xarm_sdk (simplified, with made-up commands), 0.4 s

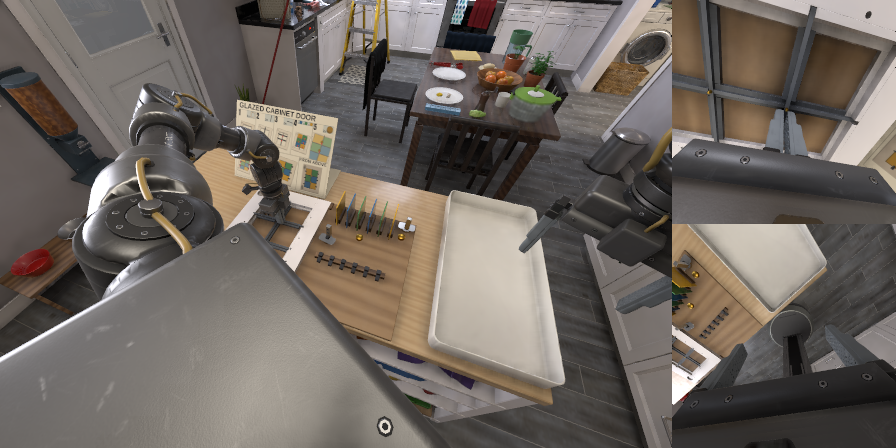R 457 -25 1305, 0 0 -100, 0 -100 0, 110. L 361 636 920, 2 -3 -100, 89 46 0, 4. Base. Head 48 50. Camera 102 57 1611, 43 48 -77, 74 -67 0
right.set_servo_cartesian([456.7, -25.2, 1304.5, 180.0, 0.0, 0.0])
right.set_gripper_position(850)
left.set_servo_cartesian([360.5, 636.4, 920.5, 179.8, 2.3, 117.6])
left.set_gripper_position(31)
base.move(0.0, 0.0, 0.0)
head.move(48.1, 50.0)

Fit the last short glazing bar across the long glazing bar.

right.set_servo_cartesian([456.4, -24.6, 1304.6, 180.0, 0.0, 0.0])
left.set_servo_cartesian([362.7, 638.3, 919.0, 179.9, 1.6, 119.3])
left.set_gripper_position(0)
head.move(48.0, 49.9)
